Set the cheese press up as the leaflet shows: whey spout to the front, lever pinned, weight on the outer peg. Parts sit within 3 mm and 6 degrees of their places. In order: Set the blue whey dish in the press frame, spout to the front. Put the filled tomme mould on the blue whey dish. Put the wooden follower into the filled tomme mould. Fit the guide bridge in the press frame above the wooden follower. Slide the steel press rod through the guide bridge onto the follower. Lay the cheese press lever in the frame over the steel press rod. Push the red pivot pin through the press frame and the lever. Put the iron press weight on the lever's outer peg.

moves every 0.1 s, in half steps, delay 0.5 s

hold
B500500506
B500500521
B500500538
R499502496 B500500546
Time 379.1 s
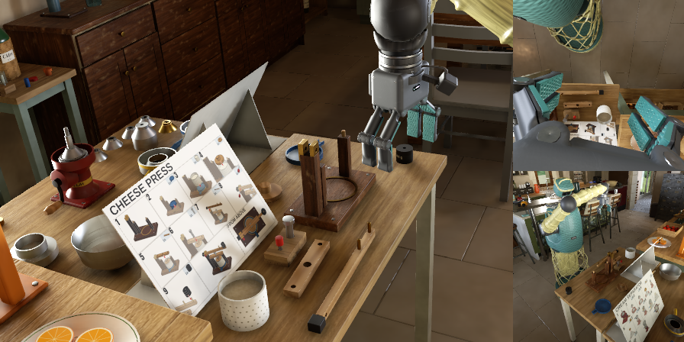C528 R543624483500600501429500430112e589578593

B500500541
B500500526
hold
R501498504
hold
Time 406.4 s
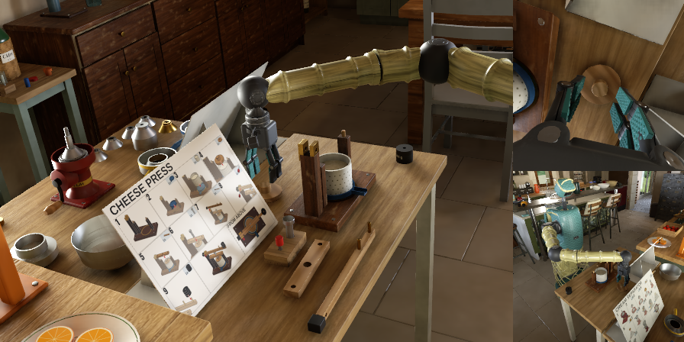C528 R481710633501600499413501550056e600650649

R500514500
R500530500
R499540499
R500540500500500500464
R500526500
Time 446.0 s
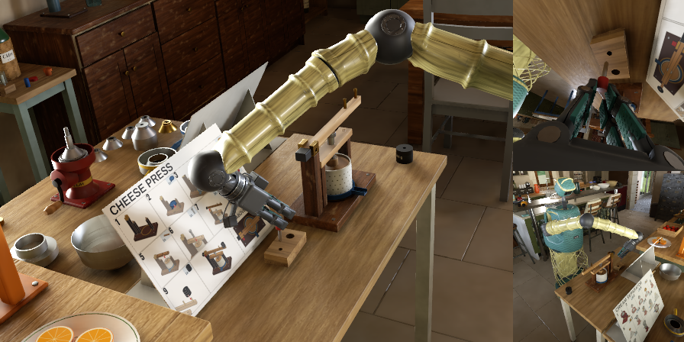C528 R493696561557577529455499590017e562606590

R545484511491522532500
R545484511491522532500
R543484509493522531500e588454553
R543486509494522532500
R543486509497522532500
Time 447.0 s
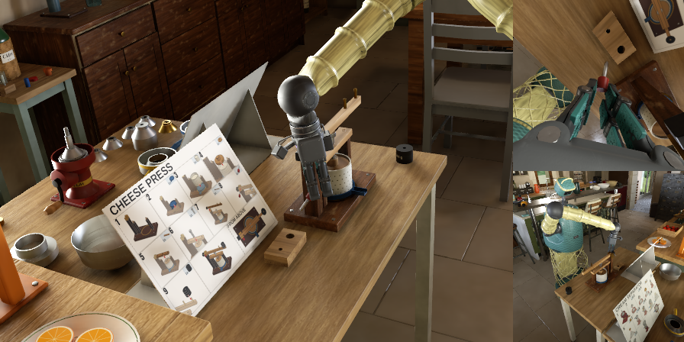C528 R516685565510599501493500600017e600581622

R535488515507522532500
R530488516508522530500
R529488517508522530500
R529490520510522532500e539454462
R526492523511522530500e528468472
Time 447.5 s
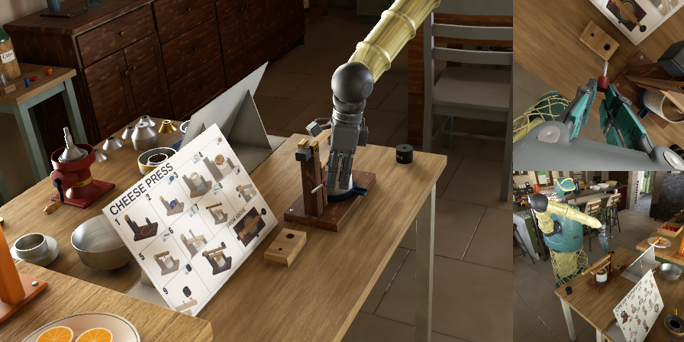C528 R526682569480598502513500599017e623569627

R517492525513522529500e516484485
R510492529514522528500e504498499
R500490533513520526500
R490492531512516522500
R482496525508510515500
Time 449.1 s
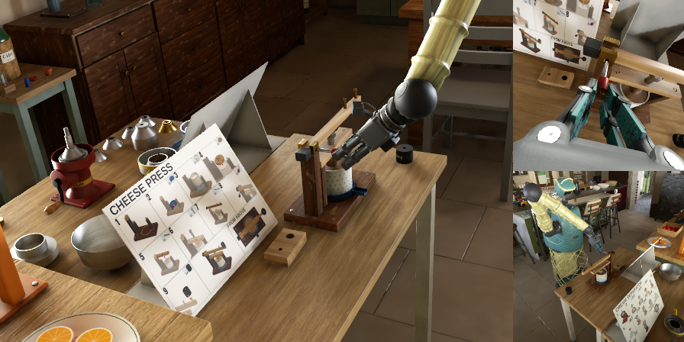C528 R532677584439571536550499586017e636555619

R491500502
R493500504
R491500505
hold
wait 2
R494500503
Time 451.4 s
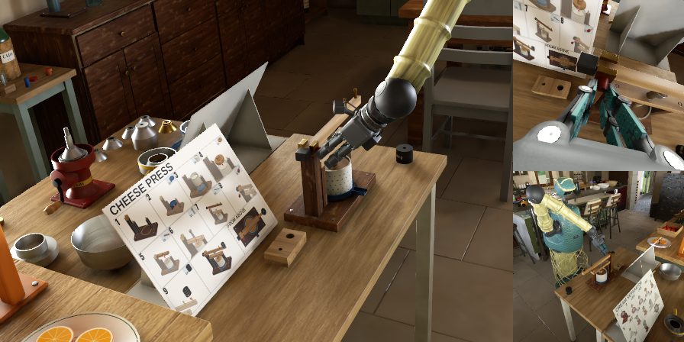C528 R523678589440571537551499586017e631557620

R518500487
R533500483499498499500
R545502484499496499500e530490503
R557508497497490494500e550494517
R568518519494480487500e582504537
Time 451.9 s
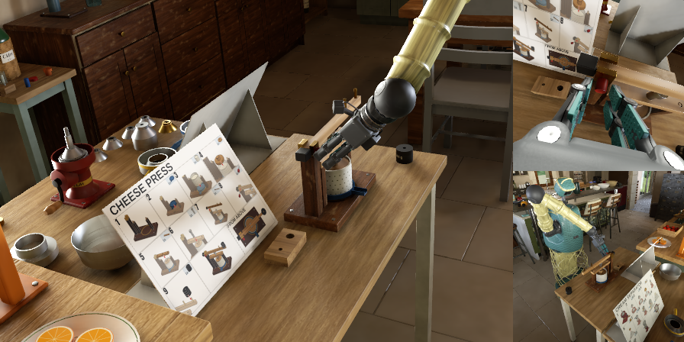C528 R523678589440571537551499586031e631557620

R575526545490474482540e604510547
R575532562490470480540e606506537
R567534572493470480537e591496515
R558532574494472478500e567482488
R550530571495476480500e530462459
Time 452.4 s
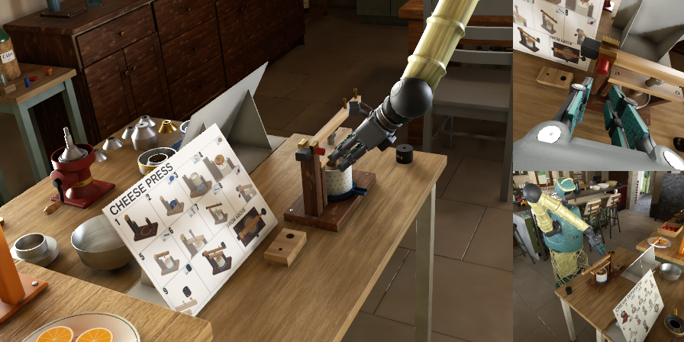C528 R533679586440572533548499588031e638556621

R539524564498480483500e504458451
R531518555501482486500e519494497
R528516552501482486500e547540549
R535524563498480483500
R540528574500476482500
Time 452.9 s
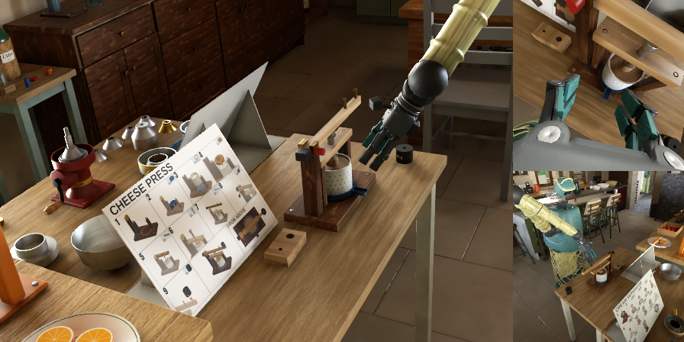C528 R553688604449585510521501598072e664554626

R542530580501472480500
R544534587501470477500
R545534592503470476500e542582553
R545534594506470476500e529568541
R543532593507470478500e513548529
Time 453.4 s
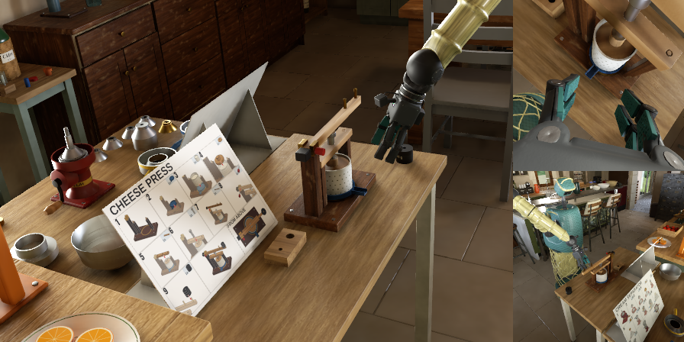C528 R561693619459591502504500600072e674561634

R541530587510470478500
R534526577510470478500
R528520561510472481500
R520514544509478484500
R511508528509484489500
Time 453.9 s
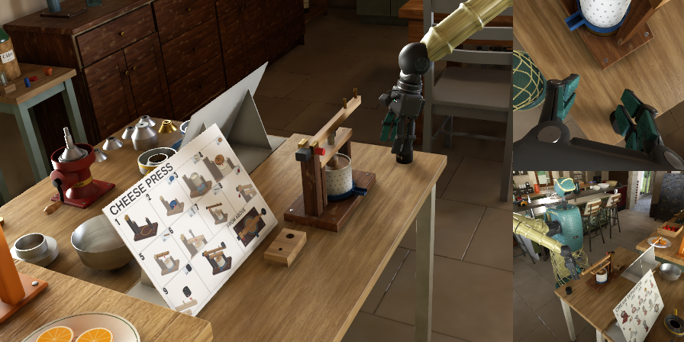C528 R573702643478597494477501597072e689585651

R504502513506490495500
R501500504503496497500
hold
hold
hold
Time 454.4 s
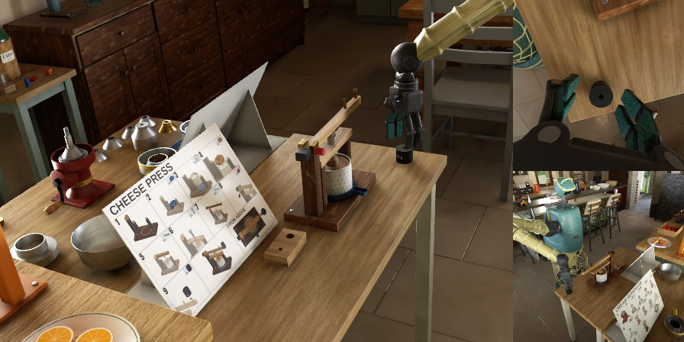C528 R582709662497600496454502589072e687590655

hold
hold
hold
hold
R499498499
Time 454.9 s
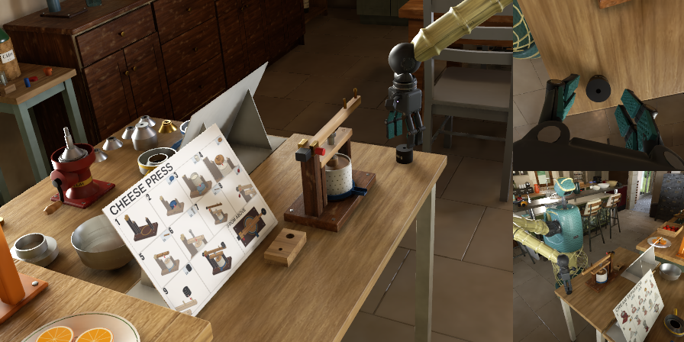C528 R582709664500600499450501587072e685590655

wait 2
R500514500
R501530499
R501542499
R500544500
R500534500
R500522500500500500462
R501512499
R501508499
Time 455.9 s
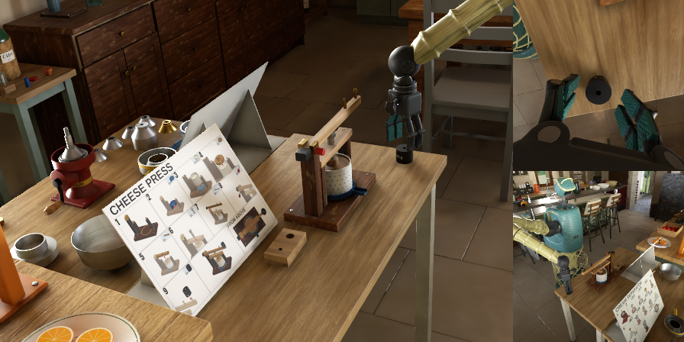C528 R582713663500600499450501587072e683592656

hold
hold
hold
hold
R499488499
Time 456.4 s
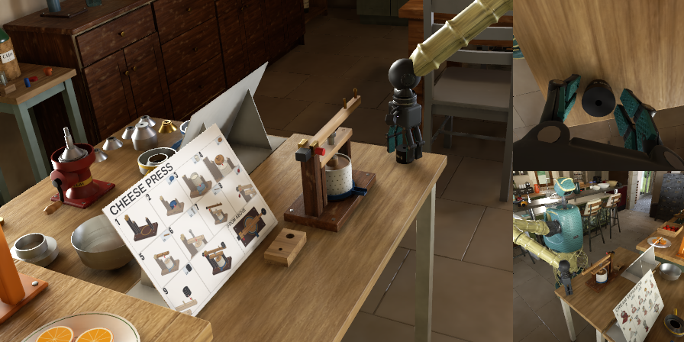C528 R582721664500600499450501587049e681594657

R499472499
R493444498
R488418495501496499500
R479402495501494499500
R473396494500494500500
R468396494e500462476
R464398492500496500500e490462477
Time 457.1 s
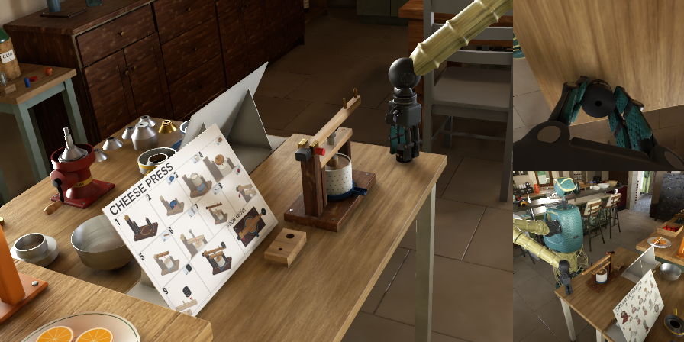C528 R582717664500600499450501587045e683592656

R461400492500494500500e486464478
R456400493500492500500
R456402493500494500500
R452406492501494501500
R447406492501490501500
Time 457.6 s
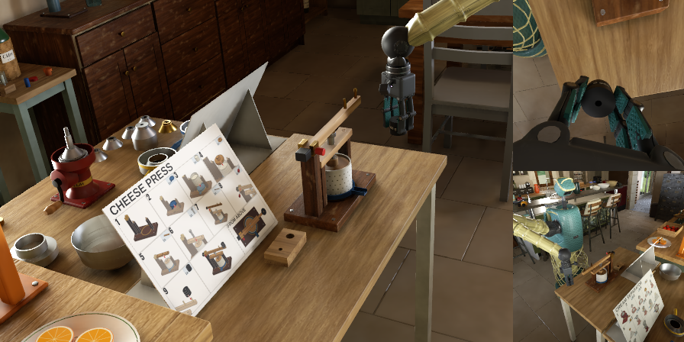C528 R577694663500600499447501585045e685585652

R444414491500488500500
R441430491500484500500
R441452491500482500500
R451478493500484500500
R463500495501490501500
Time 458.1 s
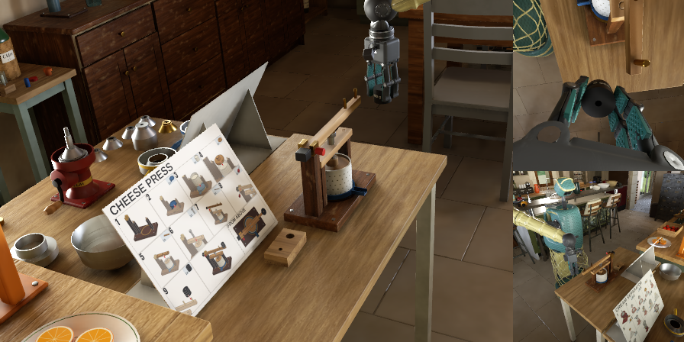C528 R564666661500600499441501581045e678575645

R480514496501494501500
R495516497
R500510500
R500504500
hold
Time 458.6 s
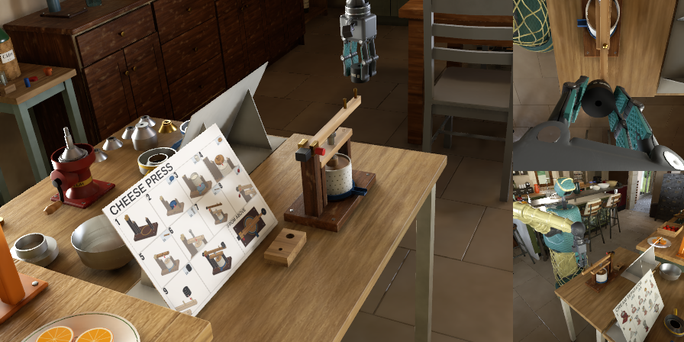C528 R550654659501600499431501572045e667572643

hold
hold
hold
hold
R501500499
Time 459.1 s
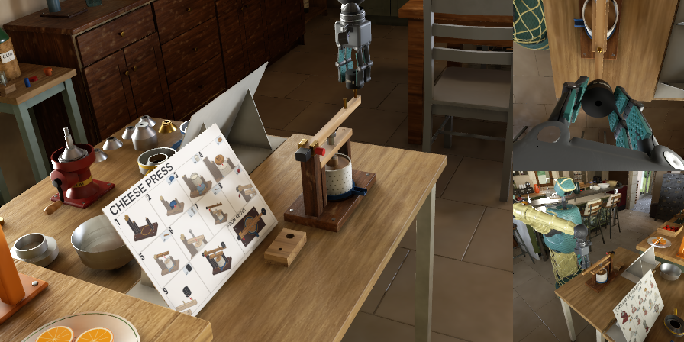C528 R548658659500600499429501570045e664574644

R503502497
R501504499
R501506499
R500512497499500499500e496500501
R500518497e494502503
R499522499500500500500e496506504
R501524499e498508504
R501518499e498506504
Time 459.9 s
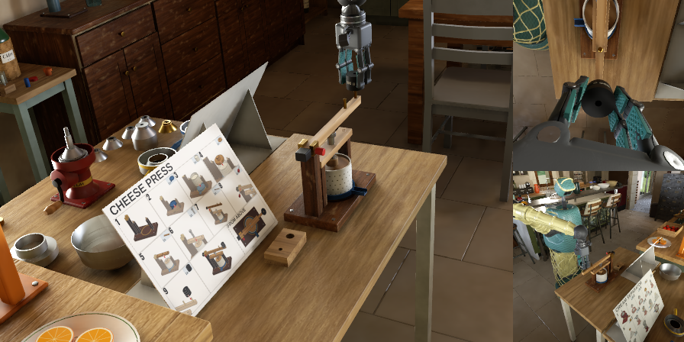C528 R548659659500600499429500570045e664574644

R500510497e497504503
R499502499e499500501
hold
hold
hold
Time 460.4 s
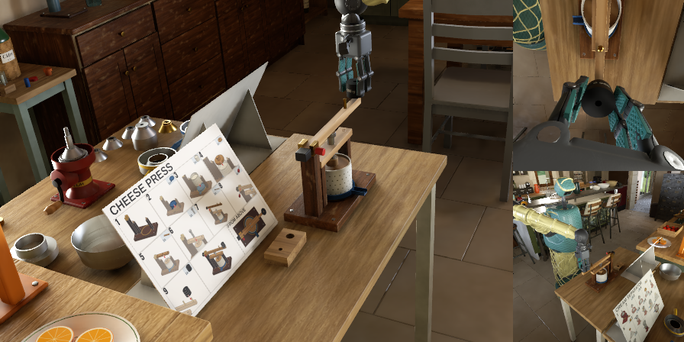C528 R548665659501600499429501570045e663575645

R500498497
hold
R500500497500500500516
hold
hold
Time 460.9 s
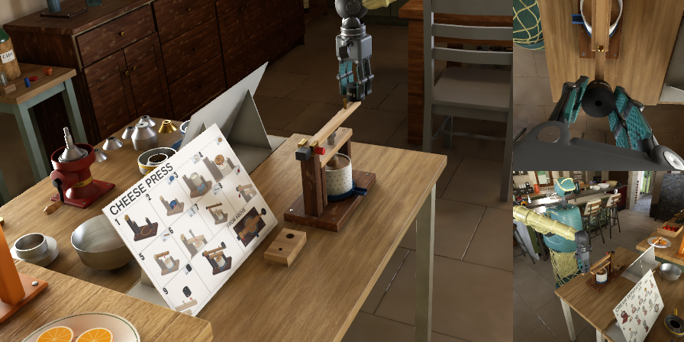C528 R548667659500600499429501570045e663576646

R500500500
R500492500
R500478500
R499454499500500500540
R500432497500500500540
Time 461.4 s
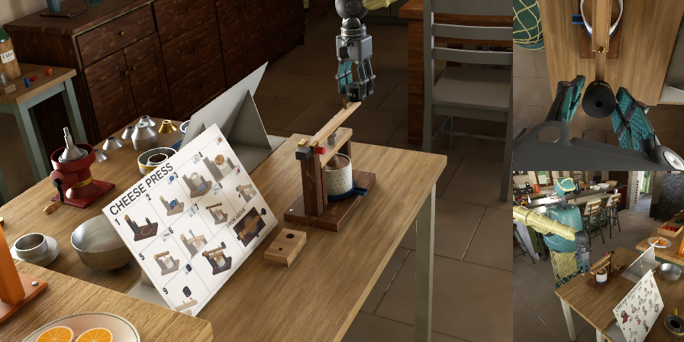C528 R548667658500600499429501570061e663576646

R500416497500500500540
R500410500500500500540e507472478
R500418500
R500438500
R499460499
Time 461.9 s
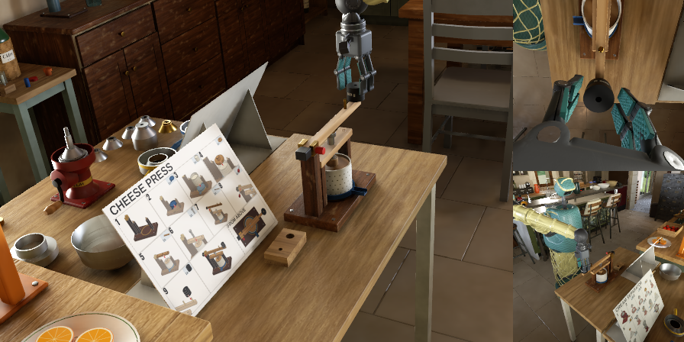C528 R548660659500600499429501570064e665574644

hold
hold
hold
R500500500
hold
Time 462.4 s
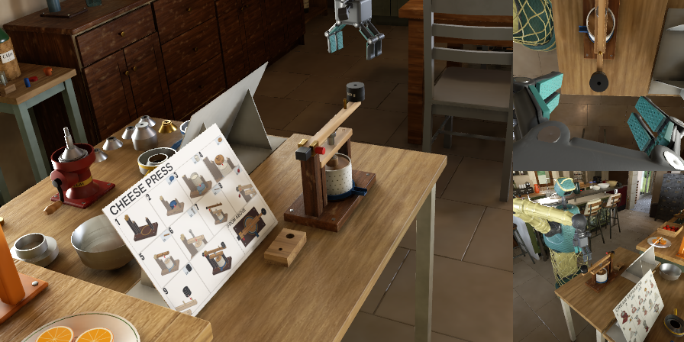C528 R548640659500600499429501570112e666568640

hold
hold
hold
hold
hold
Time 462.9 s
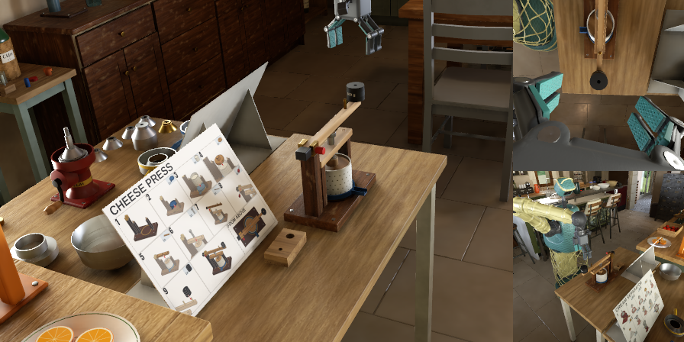C528 R548639659500600499429501570112e666568640

hold
hold
hold
hold
hold
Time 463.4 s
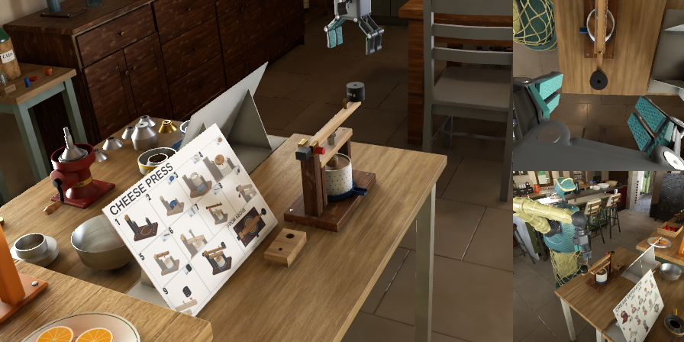C528 R548639659500600499429501570112e666568640

done
